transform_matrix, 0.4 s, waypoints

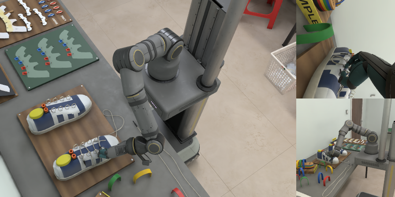R 457 182 887, 24 -64 -73, 94 -3 34, 5, tips 14 27 90, 15 52 92, 5 36 62. Base. Camera 720 670 2103, -37 -41 -83, -82 56 9
matrix: 0.240 0.940 0.242 0.457 0.769 -0.031 -0.639 0.182 -0.593 0.339 -0.730 0.887; gripper: 0.005; thumb: 0.014 0.027 0.090; index: 0.015 0.052 0.092; middle: 0.005 0.036 0.062
base: 0.000 0.000 0.000

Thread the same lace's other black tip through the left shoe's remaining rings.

matrix: 0.241 0.959 0.146 0.461 0.778 -0.101 -0.621 0.175 -0.581 0.263 -0.770 0.875; gripper: 0.000; thumb: 0.015 0.032 0.090; index: 0.016 0.047 0.092; middle: 0.005 0.037 0.062
